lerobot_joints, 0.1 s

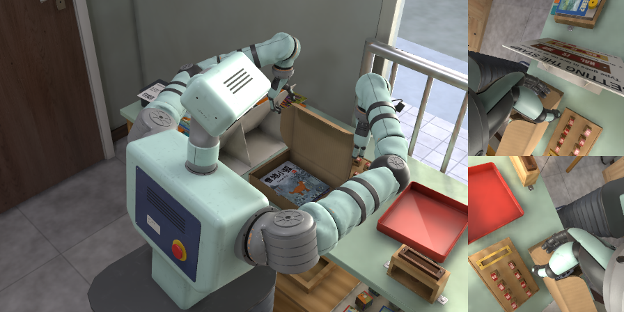R joints 95 26 -60 59 130 -125 -105, 600 -31 220, 51 25 -82, -78 -26 -56, 37, tips 13 16 104, 18 65 105, 4 66 105. L joints 77 55 -45 78 136 -137 -108, 588 266 222, 53 -21 -82, 80 -20 57, 37, tips 13 -14 104, 17 -64 105, 3 -64 106. Torso joints 228. Base. Camera -442 -666 1139, 51 58 -63, 75 -66 0
{"right_j1.pos": 94.5, "right_j2.pos": 25.5, "right_j3.pos": -59.8, "right_j4.pos": 58.9, "right_j5.pos": 130.3, "right_j6.pos": -125.3, "right_j7.pos": -104.9, "right_grip.pos": 46, "right_thumb_x.pos": 12.8, "right_thumb_y.pos": 15.5, "right_thumb_z.pos": 104.3, "right_index_x.pos": 17.8, "right_index_y.pos": 64.6, "right_index_z.pos": 105.3, "right_middle_x.pos": 3.7, "right_middle_y.pos": 65.8, "right_middle_z.pos": 105.0, "left_j1.pos": 76.6, "left_j2.pos": 54.5, "left_j3.pos": -44.6, "left_j4.pos": 77.5, "left_j5.pos": 135.7, "left_j6.pos": -137.4, "left_j7.pos": -107.9, "left_grip.pos": 46, "left_thumb_x.pos": 12.6, "left_thumb_y.pos": -14.4, "left_thumb_z.pos": 104.4, "left_index_x.pos": 17.4, "left_index_y.pos": -64.2, "left_index_z.pos": 105.2, "left_middle_x.pos": 3.4, "left_middle_y.pos": -63.6, "left_middle_z.pos": 105.6, "t1.pos": 227.5, "forward.pos": 0.0, "left.pos": 0.0, "turn_left.pos": 0.0}

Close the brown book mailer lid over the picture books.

{"right_j1.pos": 93.0, "right_j2.pos": 24.6, "right_j3.pos": -57.7, "right_j4.pos": 58.4, "right_j5.pos": 129.7, "right_j6.pos": -124.4, "right_j7.pos": -109.5, "right_grip.pos": 27, "right_thumb_x.pos": 12.8, "right_thumb_y.pos": 19.5, "right_thumb_z.pos": 104.3, "right_index_x.pos": 17.8, "right_index_y.pos": 61.6, "right_index_z.pos": 105.3, "right_middle_x.pos": 3.7, "right_middle_y.pos": 64.8, "right_middle_z.pos": 105.0, "left_j1.pos": 75.3, "left_j2.pos": 53.3, "left_j3.pos": -43.0, "left_j4.pos": 77.1, "left_j5.pos": 136.6, "left_j6.pos": -137.4, "left_j7.pos": -112.0, "left_grip.pos": 46, "left_thumb_x.pos": 13.2, "left_thumb_y.pos": -14.3, "left_thumb_z.pos": 104.2, "left_index_x.pos": 17.4, "left_index_y.pos": -64.4, "left_index_z.pos": 105.2, "left_middle_x.pos": 3.5, "left_middle_y.pos": -63.8, "left_middle_z.pos": 105.6, "t1.pos": 227.6, "forward.pos": 0.0, "left.pos": -0.2, "turn_left.pos": 0.0}
